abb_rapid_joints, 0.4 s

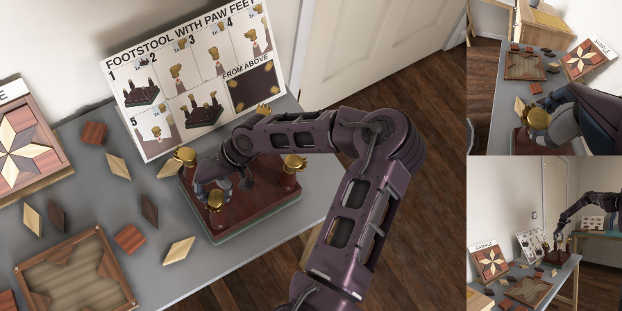R joints 64 116 -100 107 124 -33 -28, 238 -463 233, -17 26 -95, 99 0 -17, 26, tips 13 19 104, 20 58 105, 5 57 105, -8 36 47, -18 35 43. Torso joints 811. Base. Camera 142 -68 1314, 6 -41 -91, -99 -13 -1
MoveAbsJ [63.6,116.3,-99.9,107.3,124.0,-33.1,-28.4], vmax, fine, tool0;
g_MoveTo 26.2;
Set_thumb [13.2,19.0,104.4];
Set_index [20.1,58.1,105.3];
Set_middle [5.4,57.5,104.9];
Set_ring [-8.1,36.0,47.2];
Set_little [-18.5,35.3,42.6];
Set_torso [811.3];
Set_base [0.0,0.0,0.0];

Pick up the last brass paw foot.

MoveAbsJ [65.0,114.4,-103.9,105.3,125.2,-30.9,-30.9], vmax, fine, tool0;
g_MoveTo 11.6;
Set_thumb [14.2,38.0,99.4];
Set_index [18.8,47.7,102.4];
Set_middle [4.7,49.3,102.0];
Set_ring [-8.2,36.2,47.2];
Set_little [-18.2,35.3,42.6];
